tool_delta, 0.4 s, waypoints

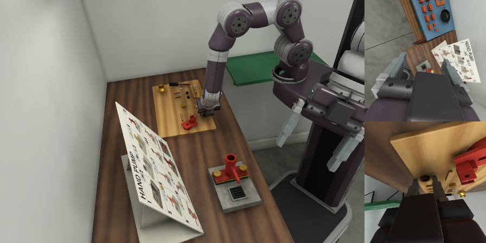R 42 786 960, -8 84 54, -99 0 -16, 36. L 209 412 364, -43 86 -28, -86 -30 41, 94. Base. Camera 815, -5 66 75, 100 8 0

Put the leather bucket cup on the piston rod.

R500500500500500500464 L500500500 B500500500
